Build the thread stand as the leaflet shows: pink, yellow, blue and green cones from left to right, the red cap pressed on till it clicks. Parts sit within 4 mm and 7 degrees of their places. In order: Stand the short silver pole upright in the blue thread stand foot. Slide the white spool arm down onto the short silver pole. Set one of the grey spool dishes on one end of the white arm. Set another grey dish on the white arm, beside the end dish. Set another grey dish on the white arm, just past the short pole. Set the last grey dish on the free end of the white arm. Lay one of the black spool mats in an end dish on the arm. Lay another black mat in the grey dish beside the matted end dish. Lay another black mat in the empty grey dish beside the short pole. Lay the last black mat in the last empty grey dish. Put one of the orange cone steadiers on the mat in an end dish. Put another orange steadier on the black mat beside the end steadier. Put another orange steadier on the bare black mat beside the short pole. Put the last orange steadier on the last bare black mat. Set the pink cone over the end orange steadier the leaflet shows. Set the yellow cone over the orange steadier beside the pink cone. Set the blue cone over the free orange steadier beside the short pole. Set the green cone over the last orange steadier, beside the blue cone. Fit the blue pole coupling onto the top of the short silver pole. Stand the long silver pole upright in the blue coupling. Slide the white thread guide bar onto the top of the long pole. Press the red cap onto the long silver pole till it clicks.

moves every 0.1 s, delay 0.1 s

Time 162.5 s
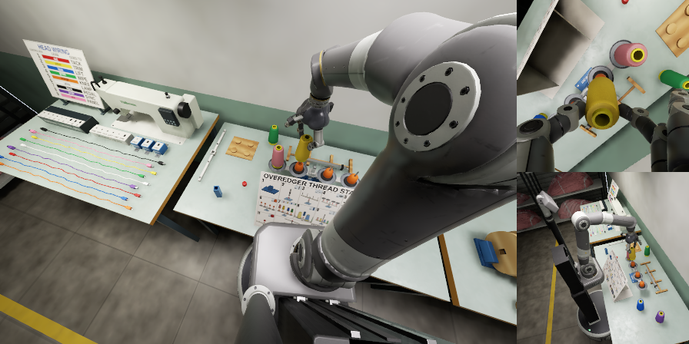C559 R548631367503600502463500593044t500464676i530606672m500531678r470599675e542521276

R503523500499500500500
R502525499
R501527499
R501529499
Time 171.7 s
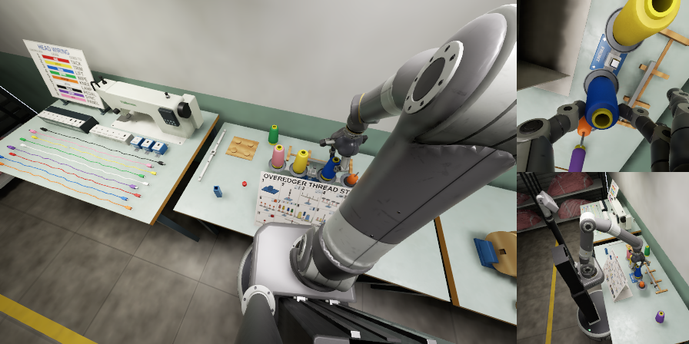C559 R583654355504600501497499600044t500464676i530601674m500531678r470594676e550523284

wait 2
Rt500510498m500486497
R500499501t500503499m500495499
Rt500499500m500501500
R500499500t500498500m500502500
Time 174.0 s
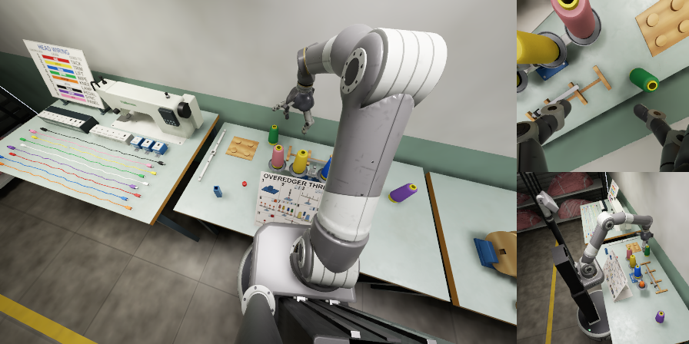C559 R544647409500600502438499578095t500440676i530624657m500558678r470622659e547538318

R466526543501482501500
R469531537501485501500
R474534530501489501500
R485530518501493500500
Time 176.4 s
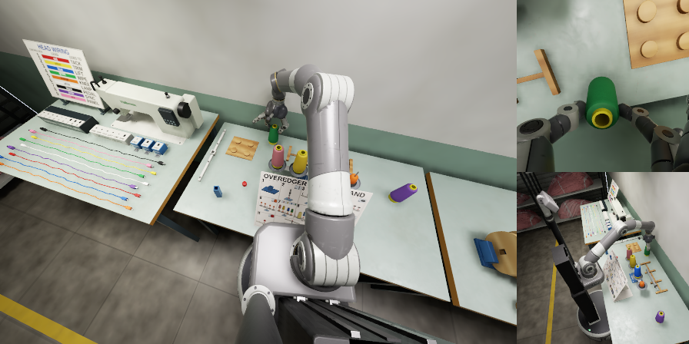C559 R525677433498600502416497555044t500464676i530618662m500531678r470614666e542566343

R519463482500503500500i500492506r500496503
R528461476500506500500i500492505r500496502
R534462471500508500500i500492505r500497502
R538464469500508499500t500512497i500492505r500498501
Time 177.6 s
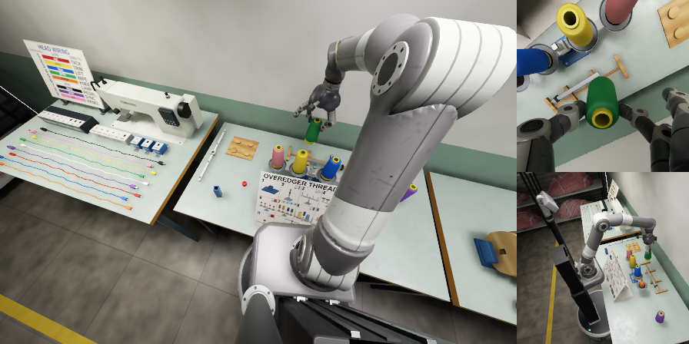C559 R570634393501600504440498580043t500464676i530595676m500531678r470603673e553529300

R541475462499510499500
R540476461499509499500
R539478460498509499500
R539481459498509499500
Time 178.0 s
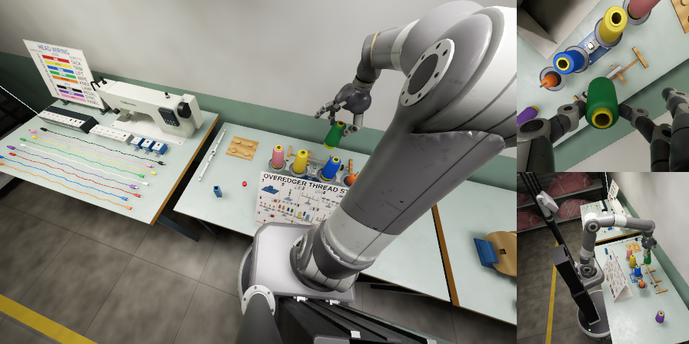C559 R587624376502600503451499587043t500464676i530595676m500531678r470603673e552524286

R538484457499509499500
R536489454499508499500
R533496454499506500500
R526507461499503500500
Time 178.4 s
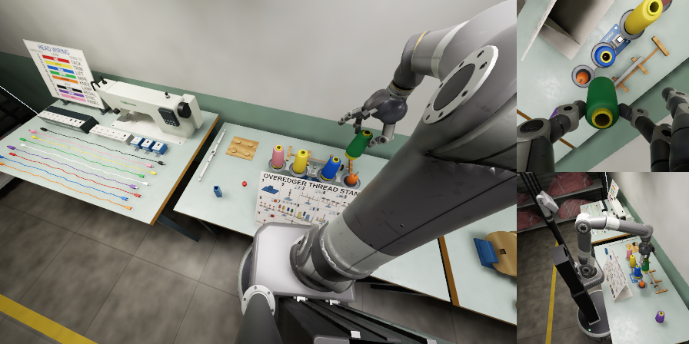C559 R603619356503600502462499592043t500464676i530595676m500531678r470603673e550521275

R518516470
R509519483
R503518493
R501511498
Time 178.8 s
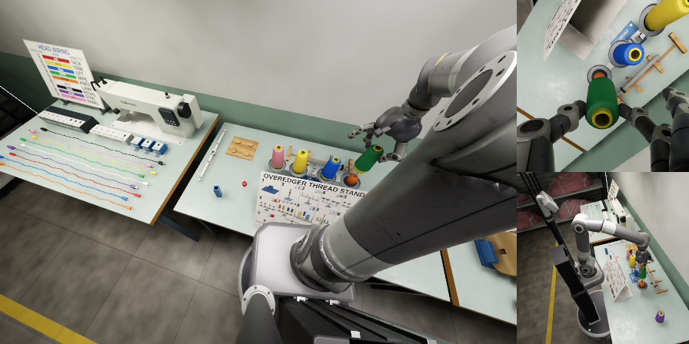C559 R608626347503600502462499593043t500464676i530595676m500531678r470603673e550521273

hold
R500499500
hold
R501501500
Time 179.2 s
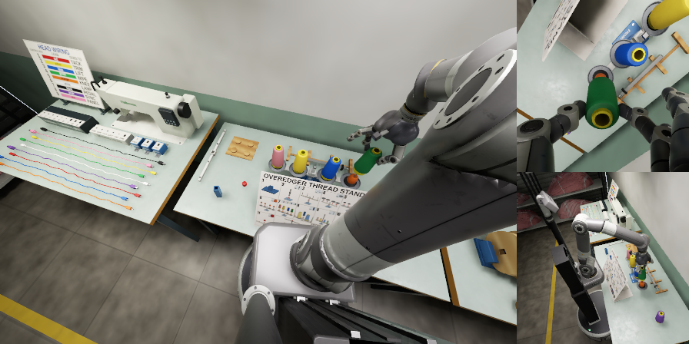C559 R608628347503600501462500593043t500464676i530595676m500531678r470603673e550521273

R501508500500500499500
R500516500499501498500
R500522500
R500525500
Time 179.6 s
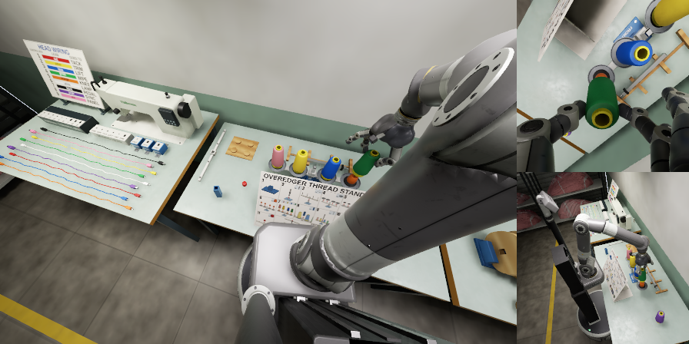C559 R608633347505600501463501593043t500464676i530595676m500531678r470603673e551521275

R501527500
R501529499
R502527499
R501524499
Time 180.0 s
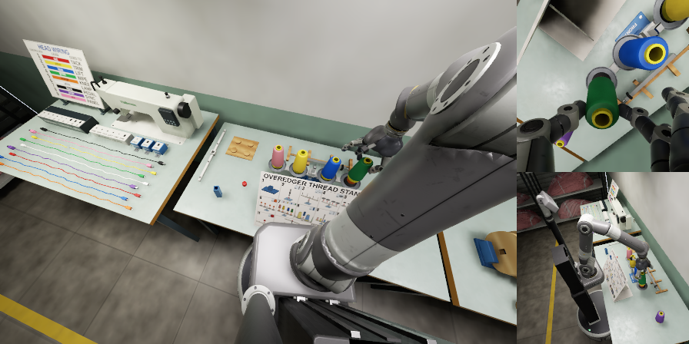C559 R609646347505600500463502593043t500464676i530595676m500531678r470603673e555523281

R501518500
R500512500
hold
hold
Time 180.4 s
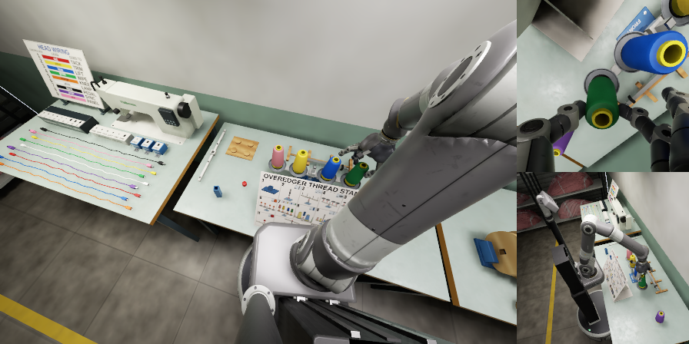C559 R609652347505600500463502593043t500464676i530595676m500531678r470603673e557524284

hold
R500500500
Rt500509498m500486497r500499500
Rt500503499m500495499
R500499500t500499500m500501500r500501500
Rt500498500m500502500
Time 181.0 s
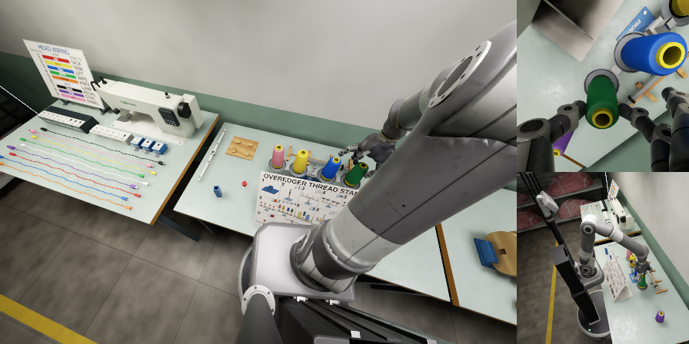C559 R609652347505600501463501593045t500464676i530595676m500532678r470601674e557524284

R500498500t500497500m500503500
R500498500t500496500m500503500
R500496500t500493500i500514492m500508500r500505496
R499487500i500517491r500515489
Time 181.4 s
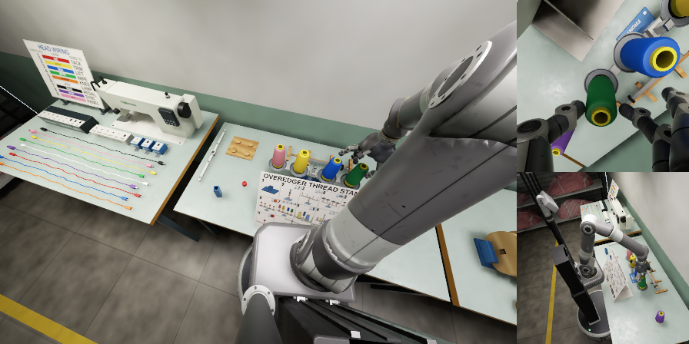C559 R609651347505600501463501593052t500460676i530595676m500536678r470603673e557524283

R495478500i500517490
R483474503t500499500i500516489r500512491
R470474508i500512491r500509492
R455479513i500509492r500507494
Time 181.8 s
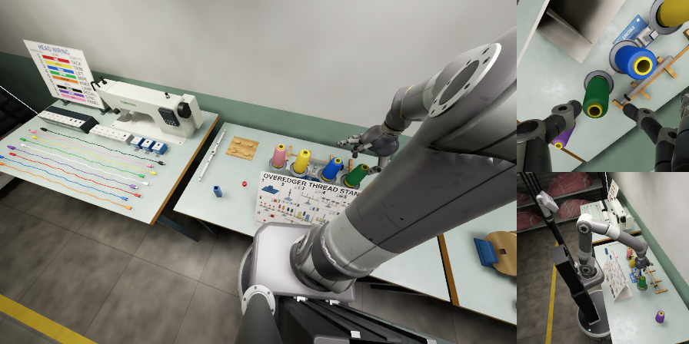C559 R602640349505600501463501593062t500456676i530620661m500542678r470620661e551522277

R444485514500501501500
R439491514500503501500i500504496
R439495513500504501500i500505496r500501499
R439498512500504501500
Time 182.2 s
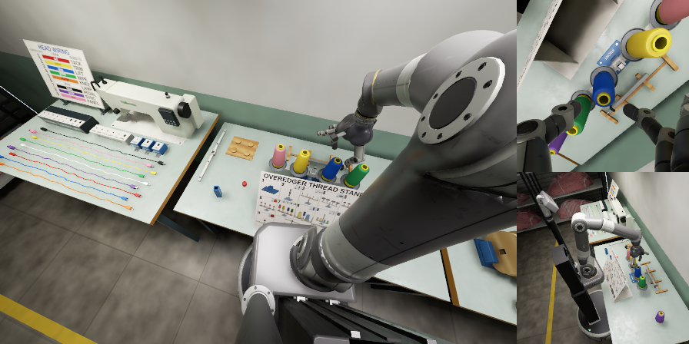C559 R576636355505600501467501594062t500456676i530621660m500542678r470624657e545520272

R438500511500504502500i500504496
R437502509501504502500
R438504507501504502500
R438506505501504502500
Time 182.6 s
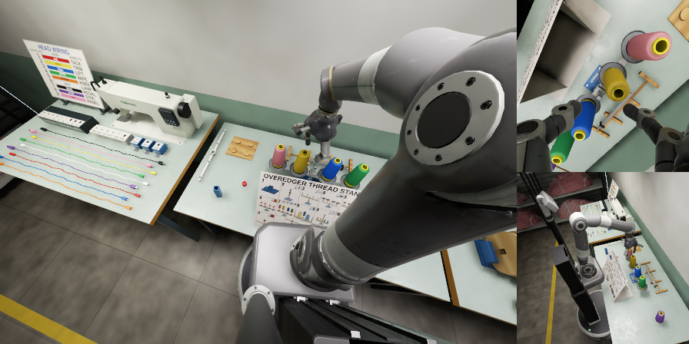C559 R549636359504600501473500596062t500456676i530625657m500542678r470624657e542520272

R438507505501504502500
R438508503500504501500
R438510500501504501500
R438512498501504502500
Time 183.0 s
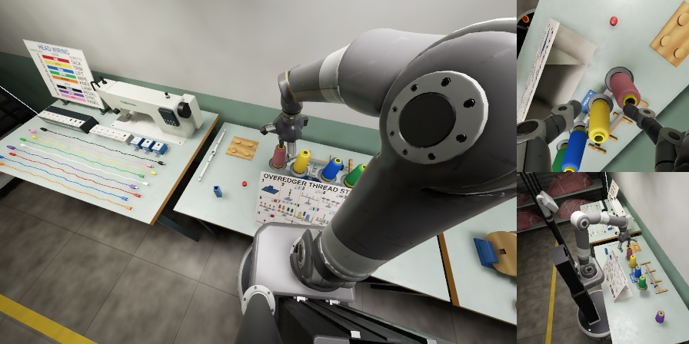C559 R521640361503600502479499598062t500456676i530625656m500542678r470624657e539521277

R439513496501504502500
R440515494501504502500
R440517492501504502500
R441520489501504502500
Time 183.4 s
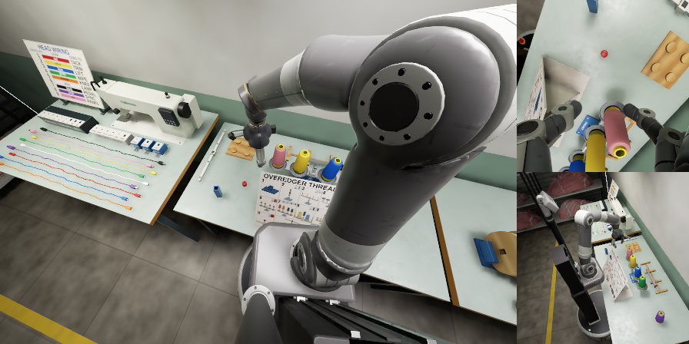C559 R494647358502600503486498599062t500456676i530625656m500542678r470624657e535523286

R443522487501504501500
R445524485501504501500
R446527483501504502500
R449531480501504502500
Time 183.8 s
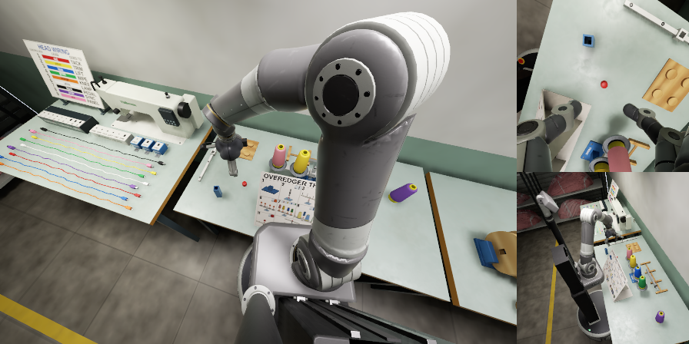C559 R469658352501600503492497600062t500456676i530625656m500542678r470624657e526528297

R454535479501504502500e473516523
R461538480501503501500
R470538483501502501500
R482532489
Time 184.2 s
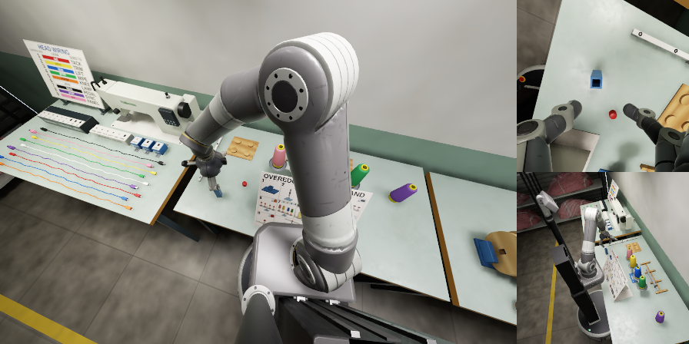C559 R452672344501600504496496600062t500456676i530625656m500542678r470624657e516534304

R494523496
R500512499
R501504500
hold
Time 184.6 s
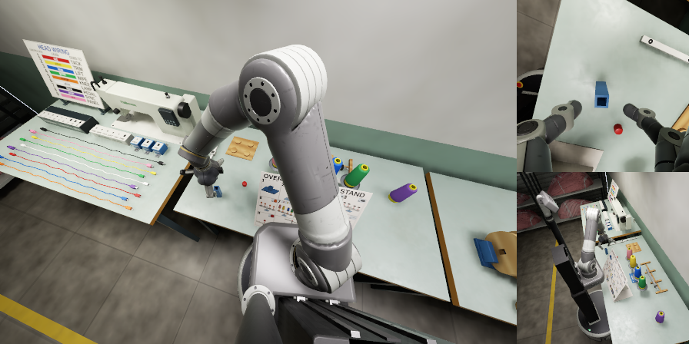C559 R449680342500600505497495600062t500456676i530625656m500542678r470624657e509539308

hold
hold
hold
R500512500t500509500m500491500
R499523500t500512500m500488500
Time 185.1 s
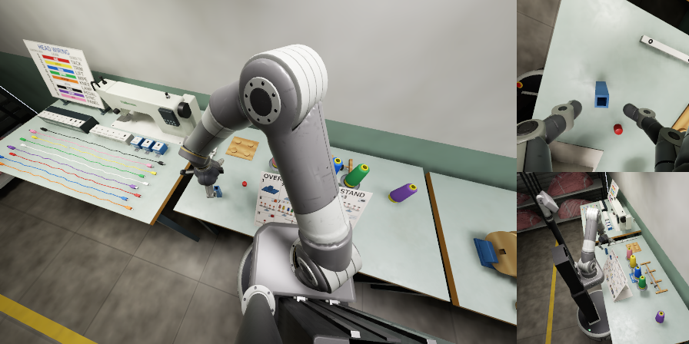C559 R449681342500600505497495600062t500456676i530625656m500541678r470624657e508540309

R499523500t500512500m500487500
R500515500t500513500m500487500
R501507500t500513500m500488500
Rt500504499i500499501m500494498r500500501
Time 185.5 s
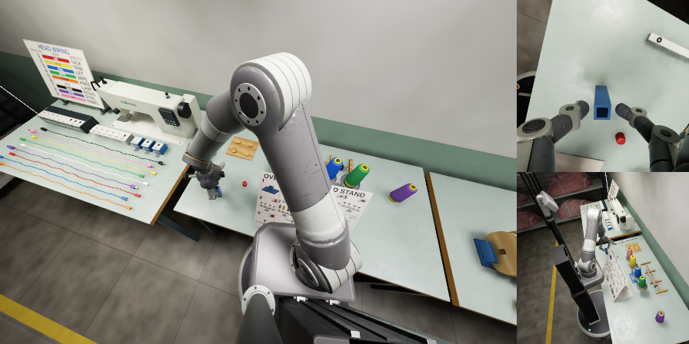C559 R449690342500600505497495600032t500470676i530625656m500526679r470625657e504543312

Rt500513496i500495505m500481493r500496504
Rt500503499i500500501m500496499r500500501
Rt500512496i500496503m500485495r500496503
R500498500t500521492i500496504m500470487r500496504
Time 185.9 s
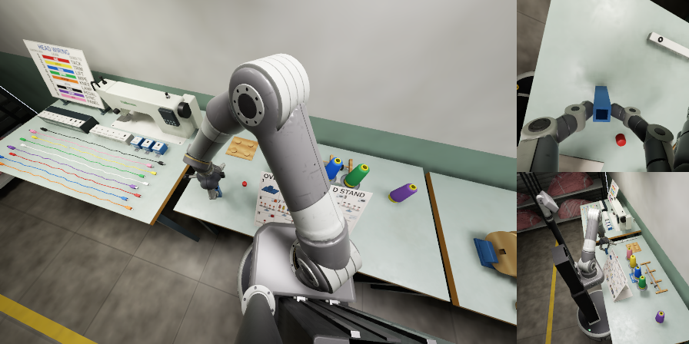C559 R449690342500600505497495600021t500475675i530623658m500520677r470624658e504543312

R501490500t500527488i500493506m500461479r500492506
R503481502t500525489i500493505m500464481r500493505
R511473507t500524490i500492506m500466483r500492506
R520467512500501500500t500522491m500468484r500492505
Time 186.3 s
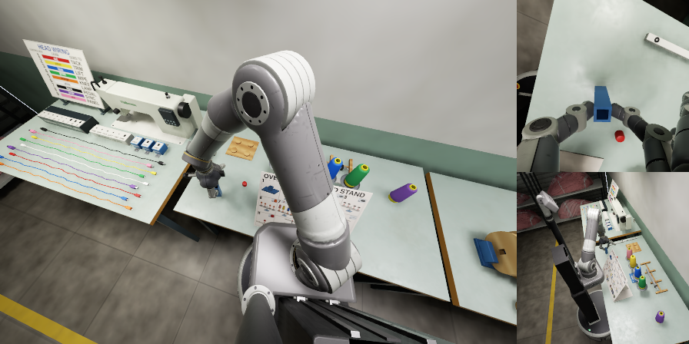C559 R450684343500600505497495600018t500477675i530614666m500519677r470614666e509539309

R530464516499502500500t500521491i500494504m500469485r500492505
R538462518499503500500t500521492i500496502
R543463516500504500500t500520492i500497502m500470486r500493504
R545464514500504500500i500496502
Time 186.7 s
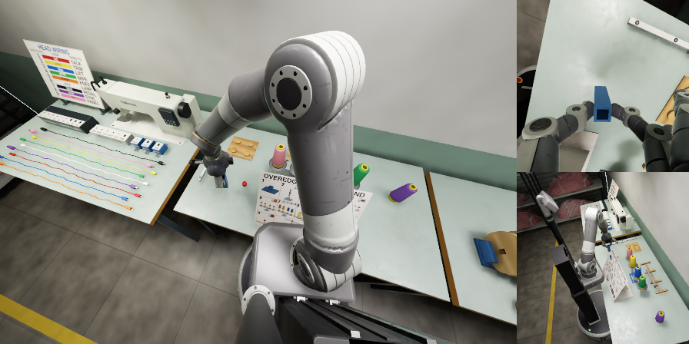C559 R462670349500600505500495600018t500477675i530607671m500519677r470606671e520533304

R546466512499505499500i500495503m500471486r500495503
R547467511499505499500
R549468508500504499500i500497502m500471487r500498501
R550468506500504499500
